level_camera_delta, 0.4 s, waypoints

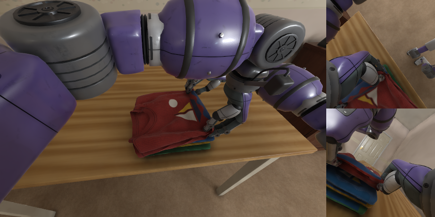R 106 285 366, -64 77 -7, -76 -64 -9, 4, tips 15 42 122, 16 62 125, 4 60 125, -12 55 122. L 124 285 206, -64 77 -7, -76 -64 -9, 2, tips 15 -42 122, 26 -57 124, 5 -61 125, -13 -56 122. Base. Head -6 45. Camera 374, 0 71 71, 100 0 0

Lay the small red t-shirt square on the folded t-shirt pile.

R500500500500500500498t500494502i505497500m500500500r500506500 L500500500500500500501t500507502i495498501m499501500r501495500 B500500500
